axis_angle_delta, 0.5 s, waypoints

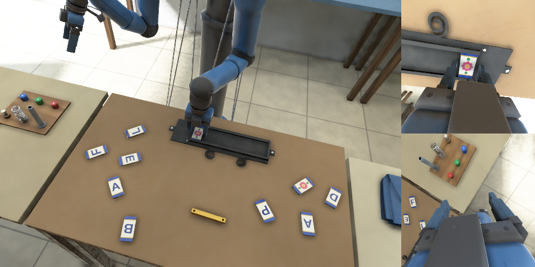R 435 -310 215, 46 -13 -88, -41 -91 -8, 94. L 312 245 31, 0 0 -100, 41 -91 0, 50. Base. Camera 814 622 843, -49 -35 -80, -64 76 6

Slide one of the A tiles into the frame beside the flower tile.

right position: 0.0 -0.1 0.0
left position: 10.3 -1.8 1.0; rotation: 0.01 0.01 -1.00 40.2
base: 0.0 0.0 0.0
